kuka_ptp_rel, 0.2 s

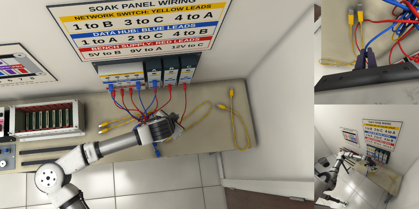R joints -29 94 86 115 98 73 146, 681 -281 100, 24 -31 -92, 81 59 1, 8. Torso joints 603. Base. Camera 491 -165 1189, 24 -6 -97, -25 -97 0

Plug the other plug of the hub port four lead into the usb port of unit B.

PTP_REL {A1 2.16, A2 4.45, A3 0.64, A4 1.60, A5 6.96, A6 3.60, A7 -10.63}
GRIP(0.0)
SET_torso({t1 1.3})
